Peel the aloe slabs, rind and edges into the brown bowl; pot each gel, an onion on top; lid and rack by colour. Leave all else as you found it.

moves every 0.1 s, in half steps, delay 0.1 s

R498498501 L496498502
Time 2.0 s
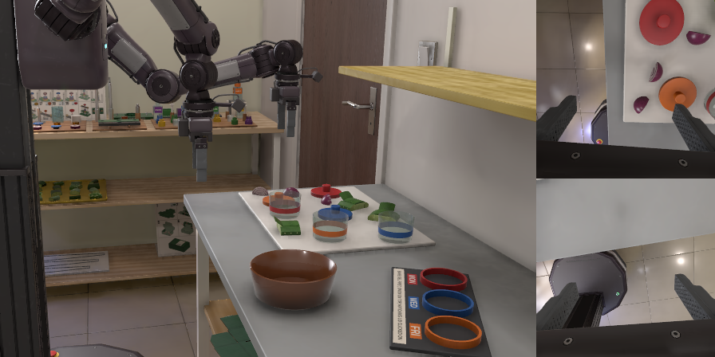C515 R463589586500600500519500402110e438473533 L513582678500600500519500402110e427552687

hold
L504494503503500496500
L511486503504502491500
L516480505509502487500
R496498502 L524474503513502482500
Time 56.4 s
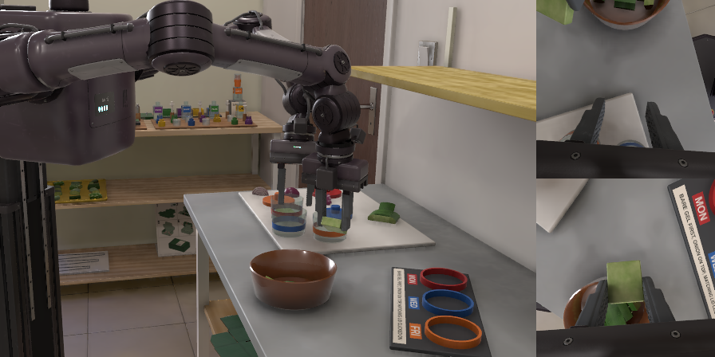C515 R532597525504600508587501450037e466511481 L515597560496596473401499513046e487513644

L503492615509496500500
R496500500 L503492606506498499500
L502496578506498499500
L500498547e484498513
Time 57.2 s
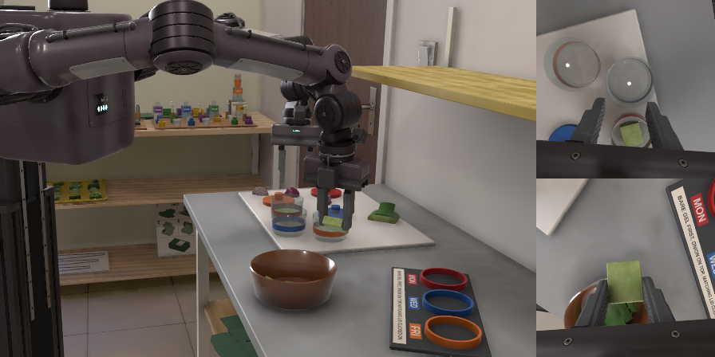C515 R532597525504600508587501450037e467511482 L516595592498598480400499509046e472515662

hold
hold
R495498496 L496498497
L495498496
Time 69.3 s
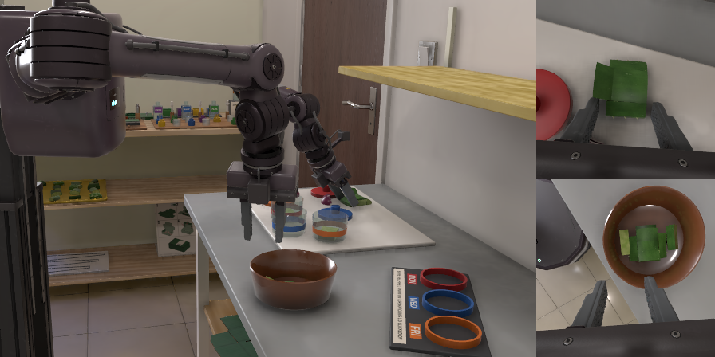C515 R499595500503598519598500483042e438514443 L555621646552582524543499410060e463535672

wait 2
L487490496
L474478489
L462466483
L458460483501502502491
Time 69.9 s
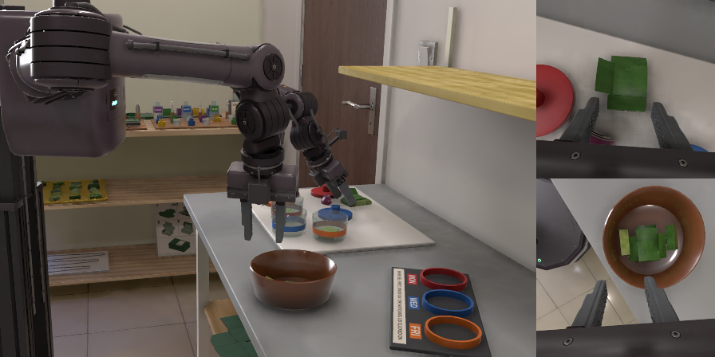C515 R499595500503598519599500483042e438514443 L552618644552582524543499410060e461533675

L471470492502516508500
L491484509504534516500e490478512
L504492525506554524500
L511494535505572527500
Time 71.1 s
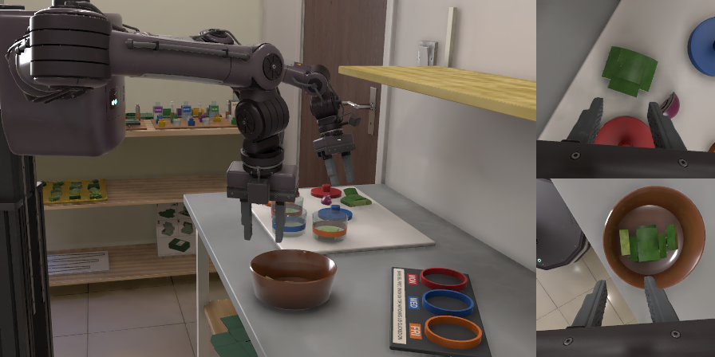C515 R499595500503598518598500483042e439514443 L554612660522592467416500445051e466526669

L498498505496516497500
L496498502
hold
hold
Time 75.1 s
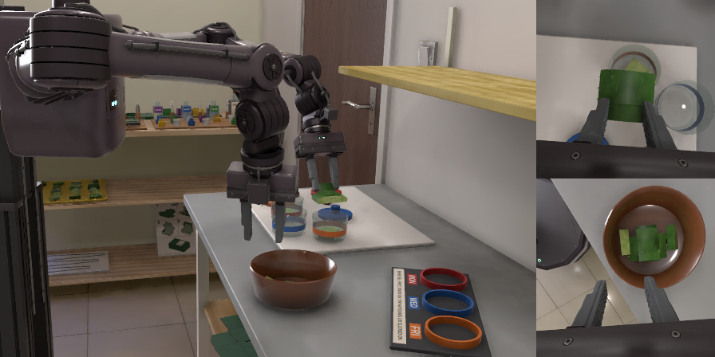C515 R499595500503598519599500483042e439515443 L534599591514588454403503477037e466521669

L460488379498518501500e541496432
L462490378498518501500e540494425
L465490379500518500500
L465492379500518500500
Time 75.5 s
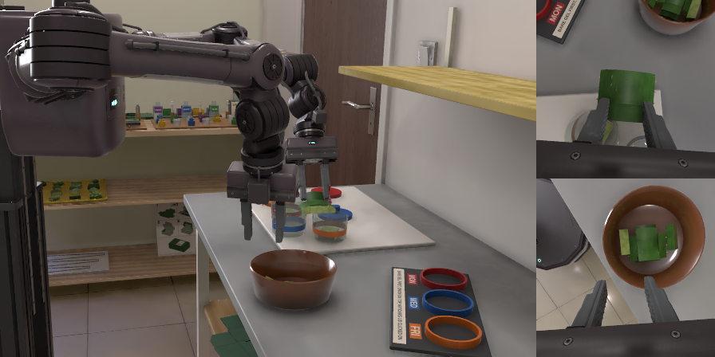C515 R499595499503598519598500483042e439515443 L524597560506588453400503492037e477520650

L464496377498520501500
R499500503502500499504 L465500379498520501500
R508504503506500499500 L468506380498520501500e516500386
R521512505513500498500 L471516387499520503500
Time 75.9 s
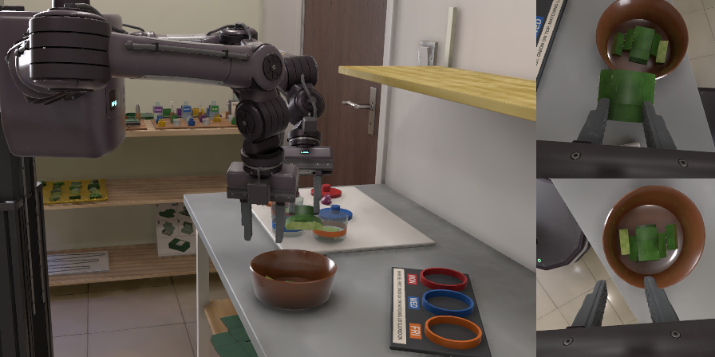C515 R500595500503598520599500483042e438514443 L517597533498588452400502507037e482521627

R539522507521500496500 L479532414498516501500
R551530508527500495500 L488546450498510501500
R542526508522500495500 L494542480
R523520506512500496500 L497534499
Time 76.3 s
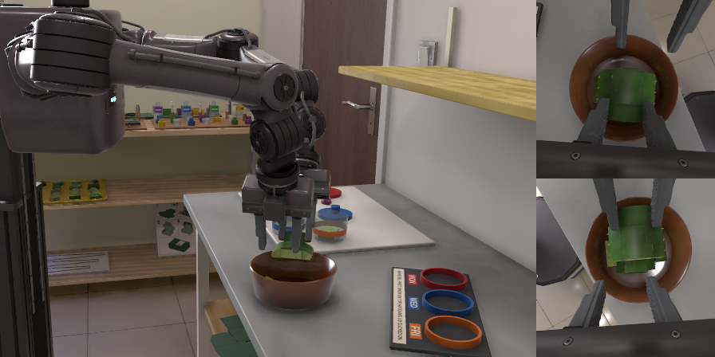C515 R509601500506593535599501483046e440517443 L513605516491587452402500518037e481526612

R506508504 L498518505
R499500503502502499500
hold
L496498502
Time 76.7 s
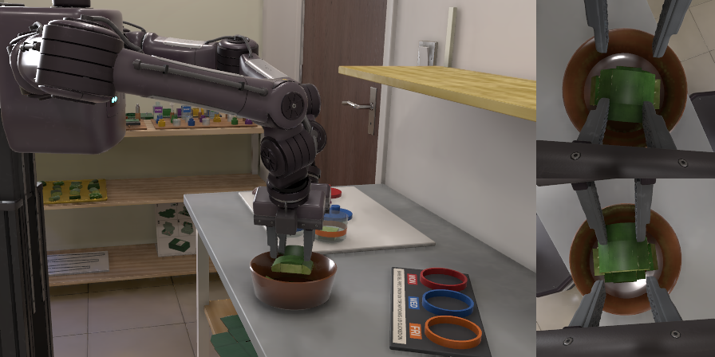C515 R511603501507592539598500483046e441518443 L514608516492587452402500517037e481527612

R498498501
hold
L500498504
R498496505 L501498506
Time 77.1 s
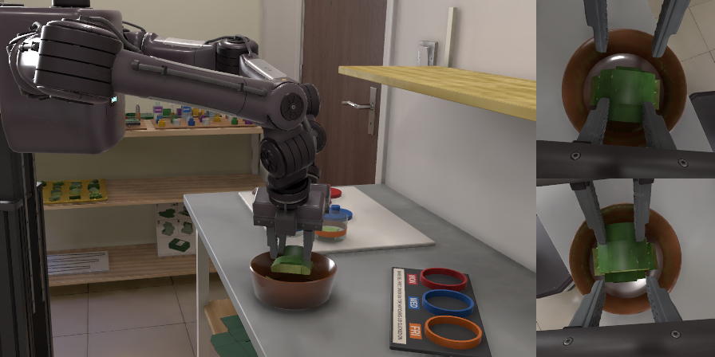C515 R511603501507592539598500482046e440518443 L513608516492587452402500517037e481527612

hold
R497498504
hold
hold
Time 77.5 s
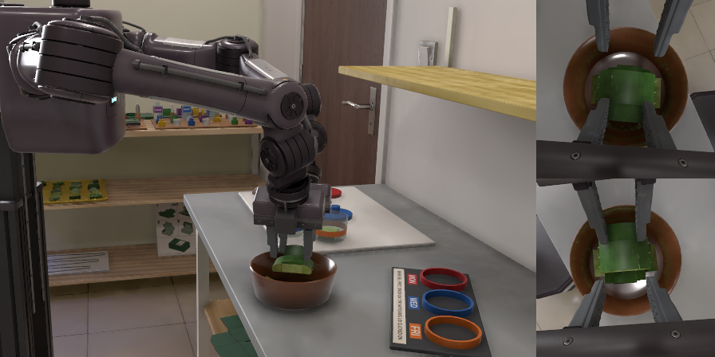C515 R511603501507592539598500482046e441518443 L514608516492587452402500517037e481527612

R498516501e505516502
R498534501
R498540501
R499534503499498498500
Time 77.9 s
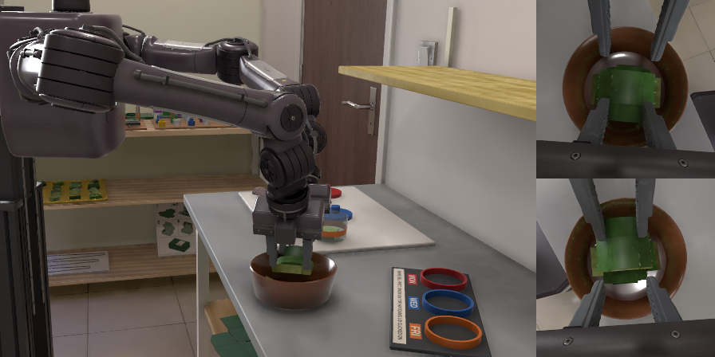C515 R511608501507592539598500482046e441520444 L514608516492587452402500517037e481528613

R497522508
R499506516
R503496523
R503494528
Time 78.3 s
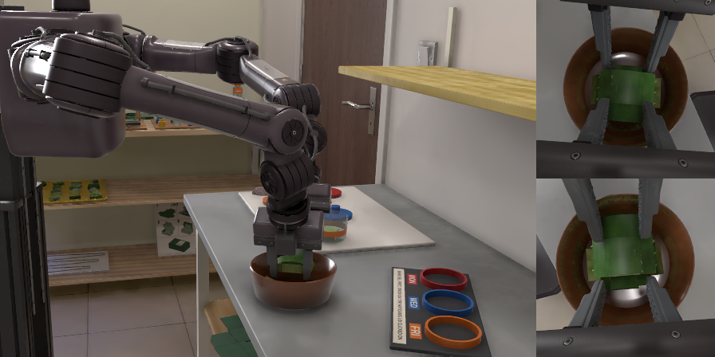C515 R511612503507592539599500483046e443522444 L514608516492587452402500517037e481528613

R504496534
R503500537
R502500526
R498500510
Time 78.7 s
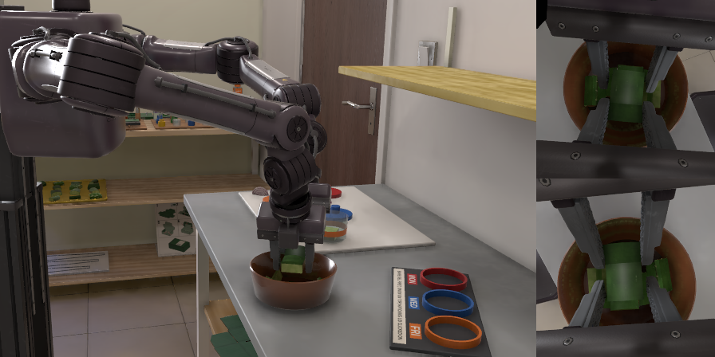C515 R513612510507592539599500483046e447522447 L514608516492587452402500517037e481528613

hold
R497498499500500500488
R498498501
hold
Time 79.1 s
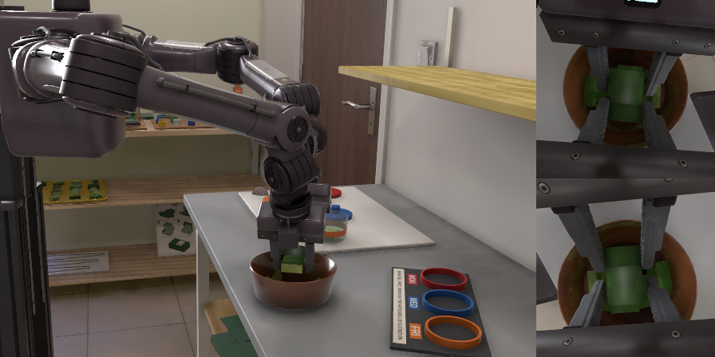C515 R513612510507592539599500483041e447522447 L514608516492587452402500517037e481528613

hold
L496496502
L496492502
R498498501500500500495 L496488502
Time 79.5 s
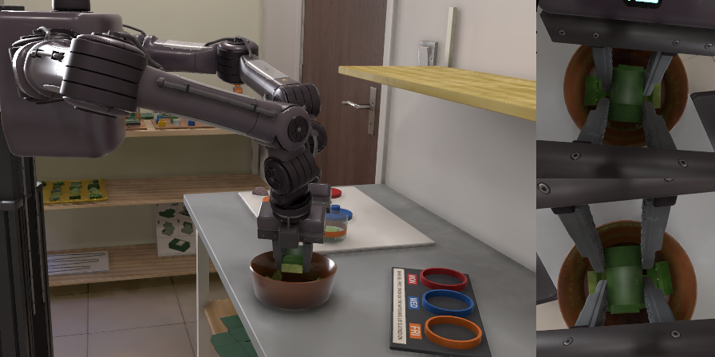C515 R513612510507592539599500483038e447522447 L514608516492588452401500517037e481528613

L496484502499502498500
L497482504497502495500
L498482505496500488500
L497482508495500482500
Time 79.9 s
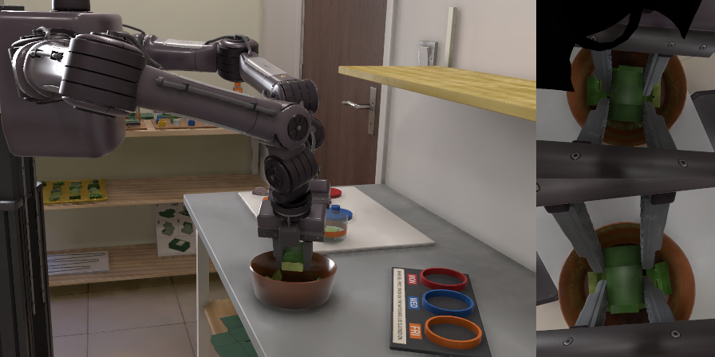C515 R513611510507592539599500483038e447522447 L514606516495588452402503517037e481527613

R495504491 L498482510494500476500
R492504479 L499484512494500476500
R489502461 L501488511497498486500
R487500444
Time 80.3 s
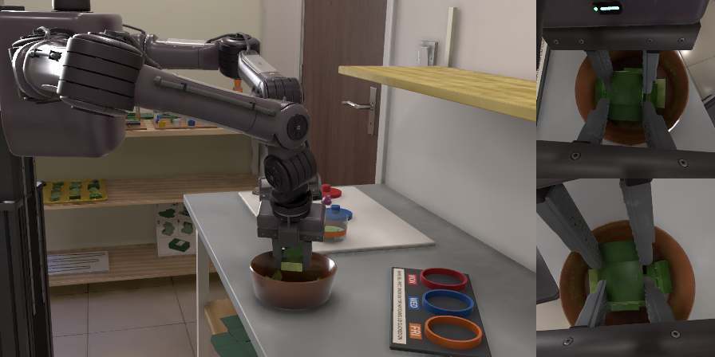C515 R512611507506592539599500484038e445522446 L514604517509586449404520517037e482526621

R489490447e478490487
R492478459 L497500504
R495460478 L496510502499500507500
R496450493 L497520499502502517500
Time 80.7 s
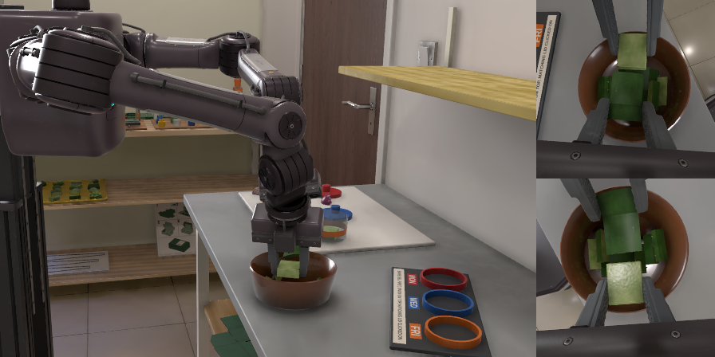C515 R510608498507592539599500483037e440520443 L514604518509586450403520516037e482525621

R497454499 L496532488504502525500
R497466499 L494540480505502527500
R497482499 L493528477505502518500
L494510479501500506510
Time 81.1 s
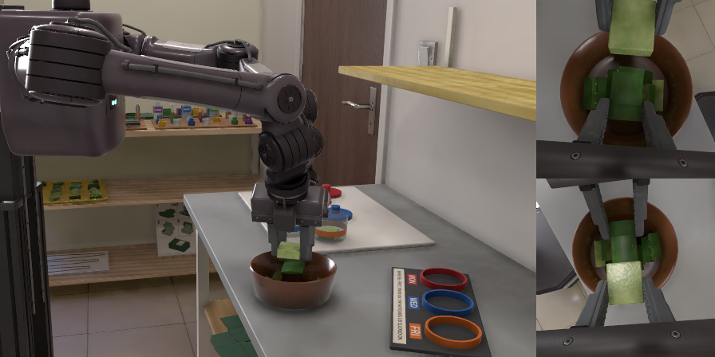C515 R511599497507592539599500483037e438519442 L514612513492588453402501518037e481530609

L493502490501500502509
L495500498500500500500
L498498501
hold
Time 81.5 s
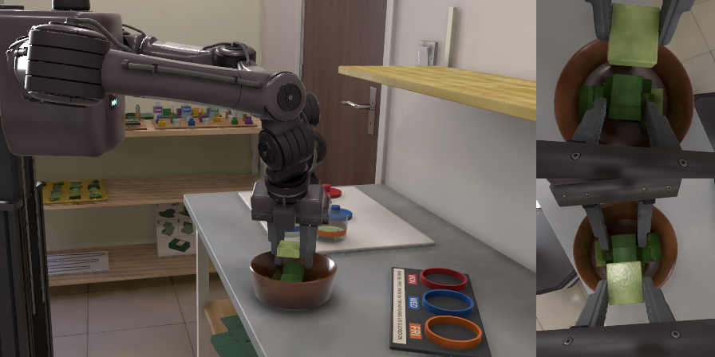C515 R510599497507592539599500483037e438519442 L513612512491588453402500518046e480531607

R498498501
hold
hold
hold
hold
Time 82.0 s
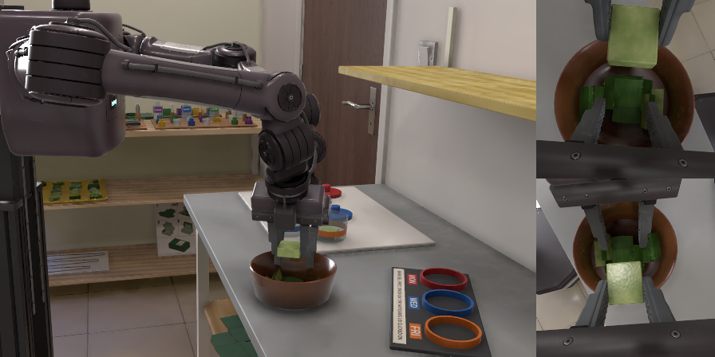C515 R510599497507592539599500483037e438519442 L513612511491588453402500518046e480531607

L497482504
R498498505 L497464508
R498496519496498497500 L495450530502498499500
R498492539494492496500 L491444556504496500500
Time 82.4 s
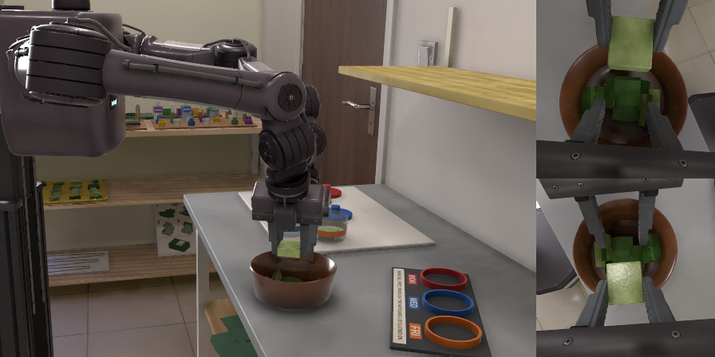C515 R511599497507592539599500483037e438519442 L513608513492588453402500518046e480529608

R500488574489486497500 L488454591505492502500e506466582
R502488605486480494500e571476547 L486468617508490503500
R504490622484476495500e586468564 L485478629510490502500
R504492626484474495500e592472579 L483482630510492502500
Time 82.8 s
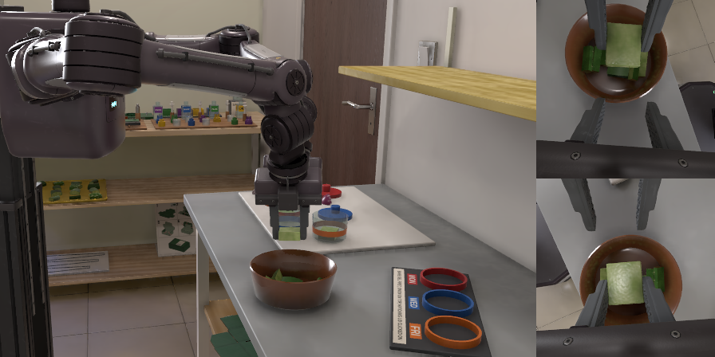C515 R511597519505595529600495498037e452514452 L510598537495591458401499510046e481520633

R500498628484472495500e591478595 L481488629510492502500
R500500628484472495500 L481488626512490501500
R502504627482472496500 L482490628512490501500
R502506627483472497500 L482492628510490502500
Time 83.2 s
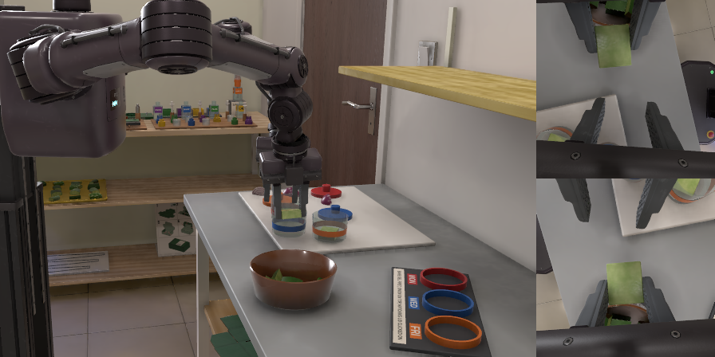C515 R512598547503598517598493520037e471509475 L507596565497594465400498503046e474517655

R501510630483472497500e555490647 L483494630510490502500
R500512628484472499500e539494660 L483494630509490500500
R501514621484474499500e522504657 L482494628511490499500
R500516610487476500500e505512646 L481496626512490501500
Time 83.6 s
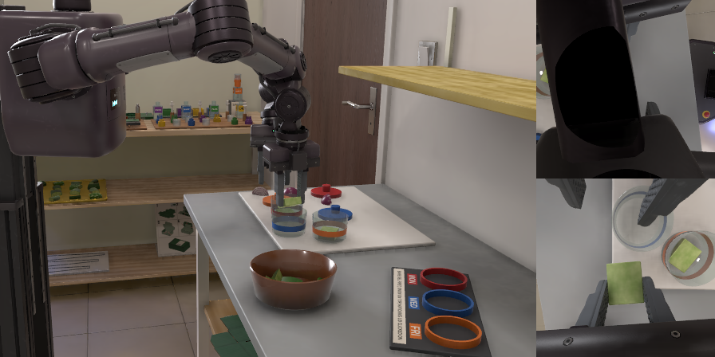C515 R513601575501600505591497541037e480508508 L504595594500596471400498494046e461516674

R498514580491482500500e495512613 L485496624511490499500
R499510546496488500500 L484498623509488500500
R498502519 L483498616509490500500
L486500604509492500500
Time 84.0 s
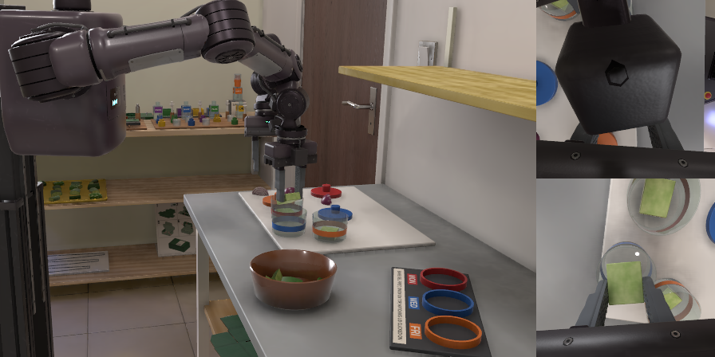C515 R513603588500600500587500550037e479510525 L500594622502597477401499486046e445517687

L489500575509492500500
L492500547
L496500522
hold
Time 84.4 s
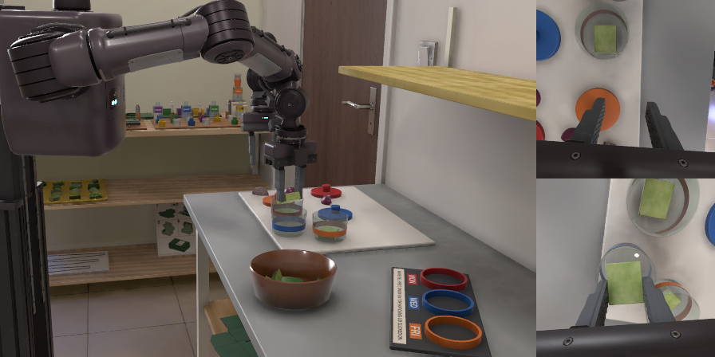C515 R514603587500600500587500550037e479510525 L499595634503598481402500483046e439518691

hold
hold
hold
hold
R497500495 L499498494
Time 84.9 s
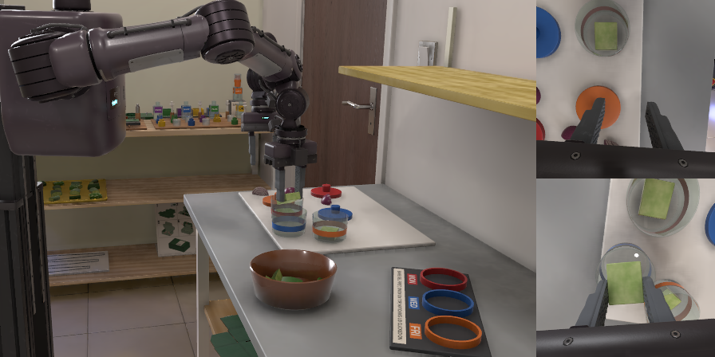C515 R514603587500600500587500550037e479510525 L499595634503598481402500483046e438518691

R498500492 L498498492
hold
hold
hold
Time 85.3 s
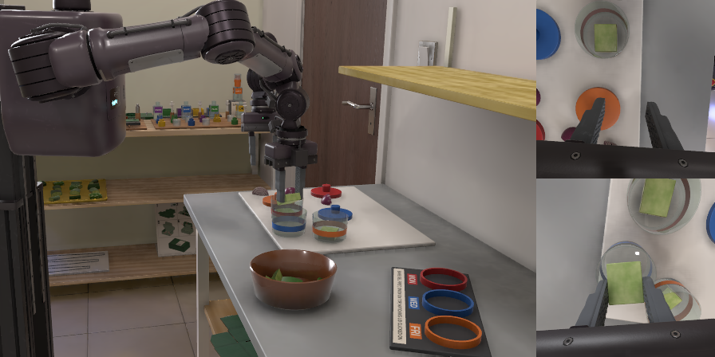C515 R514603587500600500587500550037e479510524 L499595633503598481402500483046e439518691

R497518499
R497538499499498498500
R496546497
R496544497500500500500
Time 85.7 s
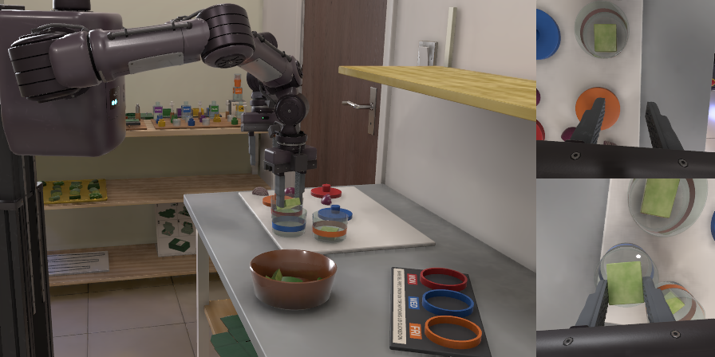C515 R513609587501600500586500550037e480514525 L499595634503598481402500483046e439518691

R498536496
R498522496500500500510
R497510499500500500505
R497504499
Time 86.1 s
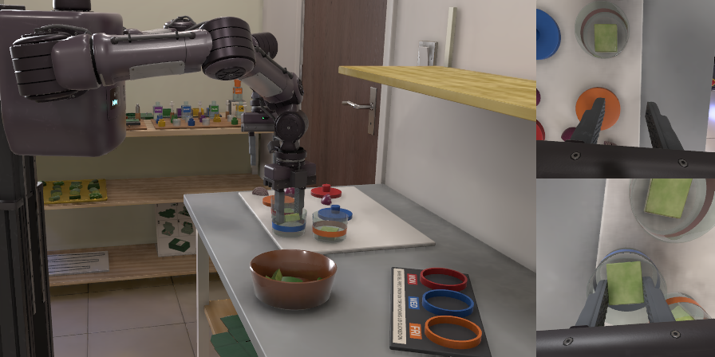C515 R514616587500600499586500550037e480518526 L499595634503598481402500483046e439518691

hold
hold
hold
hold
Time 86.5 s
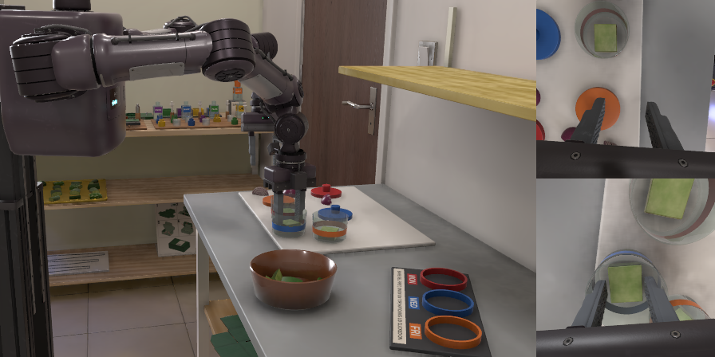C515 R514617587500600499586500550042e480518527 L499595634503598481402500483046e439518691

hold
R497490499 L497504508503488501494e503492496
R497478499 L497512524505474504500e497488499
R496462497 L496522545506454508500e494496501
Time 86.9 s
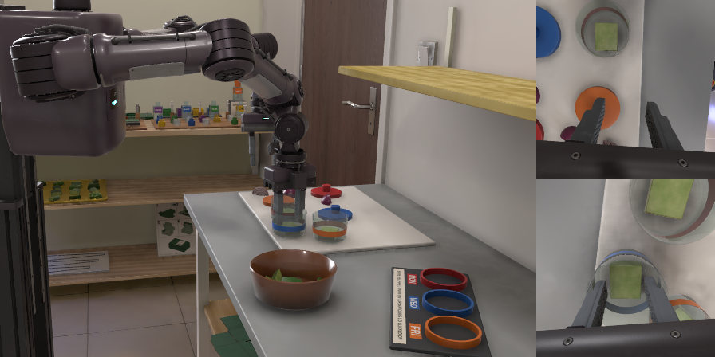C515 R514615587500600499586500550042e480517526 L499596635503598483403499476046e438517691

R497448490502502499500 L493534564510436511500
R493442461502508499500 L492540576513424512500
R488444428504516500500e503462413 L492542581513418512500
R482456395507524501500e498470377 L493542578513420509500
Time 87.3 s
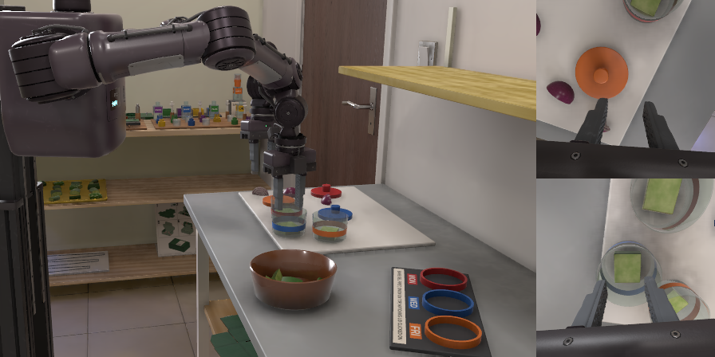C515 R513604582501600500589499546042e480509514 L498604650501600491427495432040e434520692

R477470372509530500500e487484356 L493536569513428504500
R476482364509530500500e473496354 L494526550510448502500
R476484364507530501500e458500360 L496516531507468501500
R476488364508532503500e443508367 L497506515503484501500
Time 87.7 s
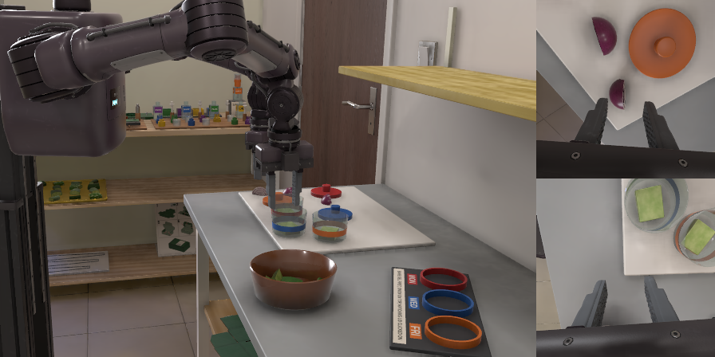C515 R508598554502600507596496526042e474507481 L497611664500600499466499406040e433521693

R476488364508532503500e429510375
R476490362508530503500e417512385
R476490364509530504500e410518398
R478492370509530504500e405520411 L499498498
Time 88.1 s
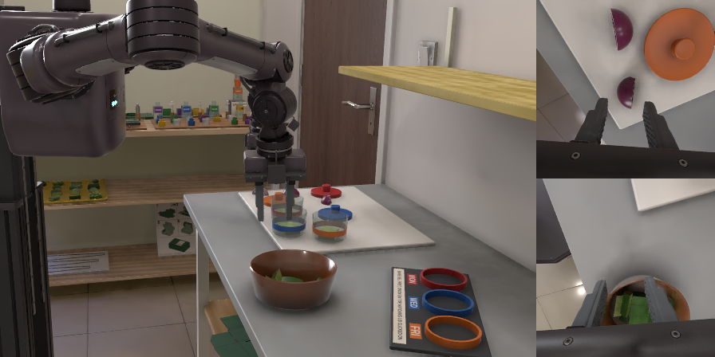C515 R504596528503599512600496505042e460509460 L497612665500600500471500404040e432522693

R479494380508528503500
R483496410506520504500
R490496445504512503500
R496498475
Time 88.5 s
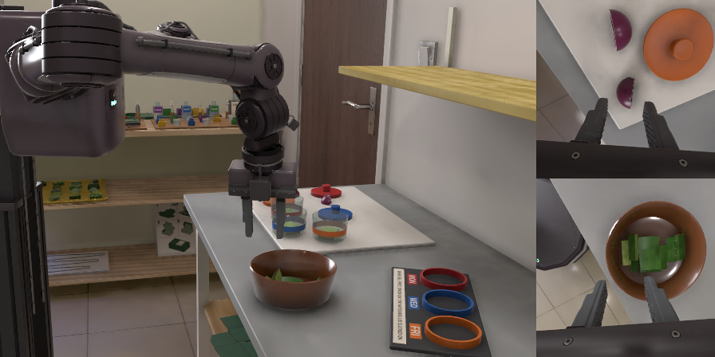C515 R499595501503598519599500484042e439515443 L497612665500600500470500405040e433522693

R499498494498502501500
hold
hold
hold
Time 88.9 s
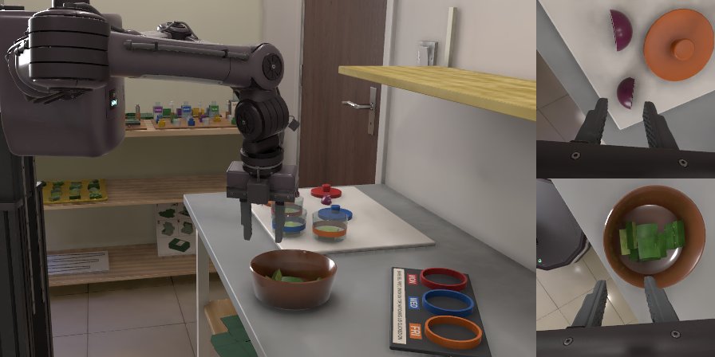C515 R499595500503598519598500482042e438515443 L497612665500600500470500405040e433522693

hold
L497510499
L497522499
L498536501502500499500
R497500499 L498542501
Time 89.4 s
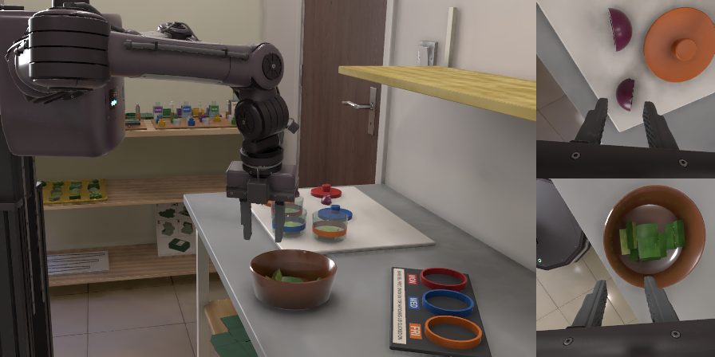C515 R499595499503598518598500482042e439515443 L497615665500600500470500405040e434523693

L497536499
L497522499499500498482
L497510499
L497504499
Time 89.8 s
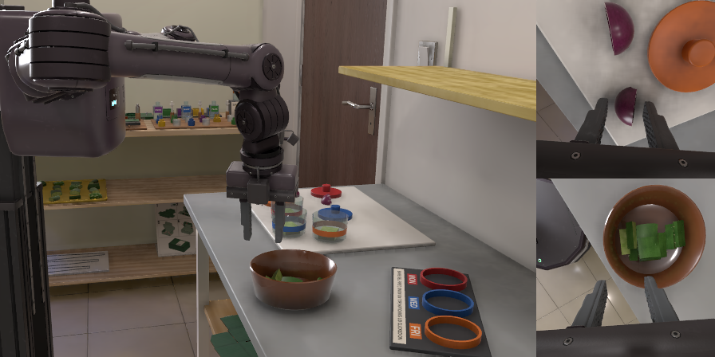C515 R499595499503598518598500482042e438515443 L497622665500600500470500405040e434524693

hold
hold
hold
hold
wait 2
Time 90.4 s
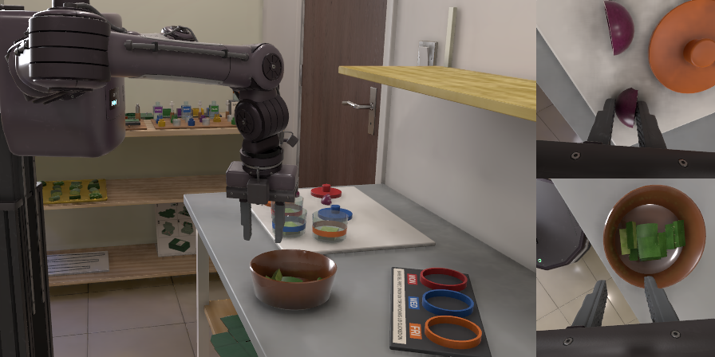C515 R499595499503598518598500482042e438515443 L497623665501600500470500405024e435524693

L498498501
L499498503
hold
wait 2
L499484498
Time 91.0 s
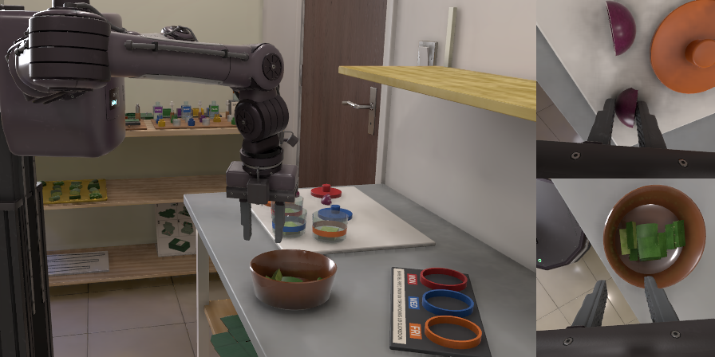C515 R499595499503598518598500482042e438515443 L497623665501600500470500405024e435524693

L502466490
L515448463500506500500
L531440433499512498500
L541446409499514498500e564472467
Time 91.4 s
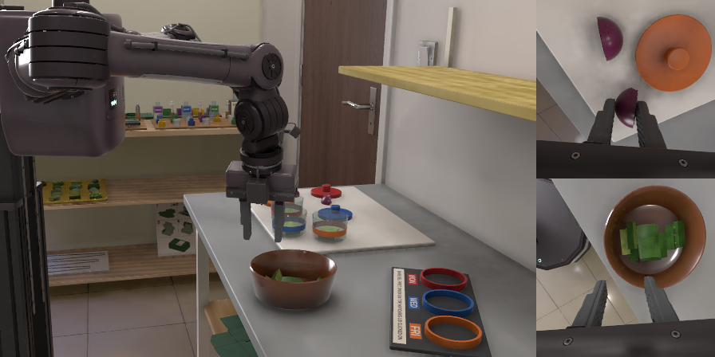C515 R499595500503598518598500482042e438515443 L501613658501600500466500406024e438522691

L547456395497516499500e579462453
L551464389497518499500e584462441
L551472389498518496500e581472434
L548480388498520496500e576484430
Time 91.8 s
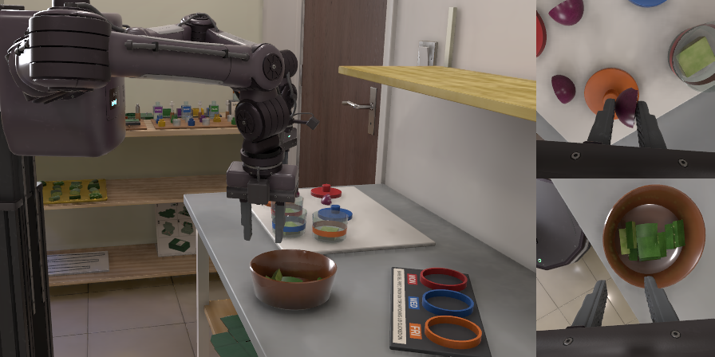C515 R499595499503598518598500482042e438515443 L512605634502600498454500411024e455514679

L550484387498520496500e574490422
L550490387496518497500e572494412
L550496387496518497500e564496406
L550500387498518496500
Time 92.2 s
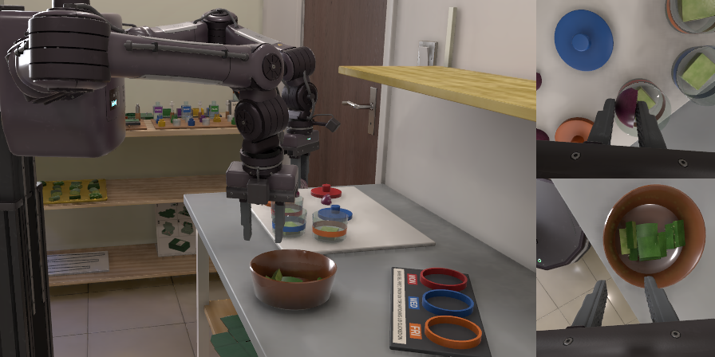C515 R499595499503598518598500482042e438515443 L524603608503600496442499419024e470512661

L548502388498518496500
L544508392498516496500
L539512406498514496500
L528512432498512496500
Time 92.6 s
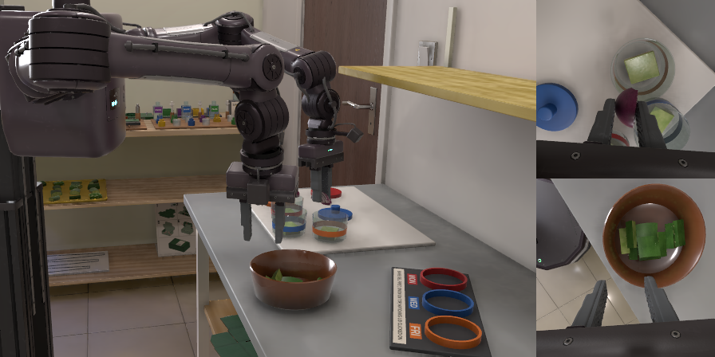C515 R499595499503598519598500482042e438515443 L534605584505600495432499427024e480515638

L518508460498508496500
L506504486
hold
hold
